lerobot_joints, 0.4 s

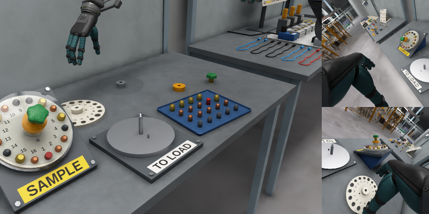R joints 15 46 -10 82 61 -57 -24, 574 -441 197, 0 0 -100, 93 36 0, 96, tips 15 -12 123, 21 106 124, 4 106 125, -13 107 122. L joints 27 -7 -20 122 -11 -115 15, 500 95 436, 0 0 -100, -100 0 0, 96, tips 15 12 123, 21 -106 124, 4 -106 125, -13 -107 122. Torso joints 562. Base. Camera 1108 378 507, -65 -60 -47, -68 73 1
{"right_j1.pos": 14.8, "right_j2.pos": 45.7, "right_j3.pos": -9.9, "right_j4.pos": 81.9, "right_j5.pos": 60.8, "right_j6.pos": -57.4, "right_j7.pos": -24.3, "right_grip.pos": 100, "right_thumb_x.pos": 15.0, "right_thumb_y.pos": -12.0, "right_thumb_z.pos": 123.1, "right_index_x.pos": 21.1, "right_index_y.pos": 105.7, "right_index_z.pos": 124.2, "right_middle_x.pos": 4.0, "right_middle_y.pos": 106.3, "right_middle_z.pos": 125.3, "right_ring_x.pos": -12.5, "right_ring_y.pos": 106.7, "right_ring_z.pos": 121.6, "left_j1.pos": 27.0, "left_j2.pos": -6.9, "left_j3.pos": -20.5, "left_j4.pos": 122.2, "left_j5.pos": -10.9, "left_j6.pos": -114.7, "left_j7.pos": 14.6, "left_grip.pos": 100, "left_thumb_x.pos": 15.1, "left_thumb_y.pos": 12.0, "left_thumb_z.pos": 123.1, "left_index_x.pos": 21.1, "left_index_y.pos": -105.7, "left_index_z.pos": 124.2, "left_middle_x.pos": 4.0, "left_middle_y.pos": -106.2, "left_middle_z.pos": 125.3, "left_ring_x.pos": -12.5, "left_ring_y.pos": -106.9, "left_ring_z.pos": 121.5, "t1.pos": 562.1, "forward.pos": 0.0, "left.pos": 0.0, "turn_left.pos": 0.0}

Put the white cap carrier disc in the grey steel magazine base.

{"right_j1.pos": 14.3, "right_j2.pos": 45.9, "right_j3.pos": -9.7, "right_j4.pos": 82.3, "right_j5.pos": 60.8, "right_j6.pos": -57.4, "right_j7.pos": -24.1, "right_grip.pos": 100, "right_thumb_x.pos": 14.9, "right_thumb_y.pos": -12.0, "right_thumb_z.pos": 123.1, "right_index_x.pos": 21.1, "right_index_y.pos": 105.6, "right_index_z.pos": 124.3, "right_middle_x.pos": 3.9, "right_middle_y.pos": 106.3, "right_middle_z.pos": 125.3, "right_ring_x.pos": -12.6, "right_ring_y.pos": 106.7, "right_ring_z.pos": 121.6, "left_j1.pos": 26.7, "left_j2.pos": -6.9, "left_j3.pos": -20.5, "left_j4.pos": 122.6, "left_j5.pos": -11.0, "left_j6.pos": -114.9, "left_j7.pos": 14.6, "left_grip.pos": 100, "left_thumb_x.pos": 15.1, "left_thumb_y.pos": 12.0, "left_thumb_z.pos": 123.1, "left_index_x.pos": 21.1, "left_index_y.pos": -105.7, "left_index_z.pos": 124.2, "left_middle_x.pos": 4.0, "left_middle_y.pos": -106.2, "left_middle_z.pos": 125.3, "left_ring_x.pos": -12.5, "left_ring_y.pos": -106.9, "left_ring_z.pos": 121.5, "t1.pos": 562.1, "forward.pos": 68.7, "left.pos": 0.0, "turn_left.pos": 0.0}
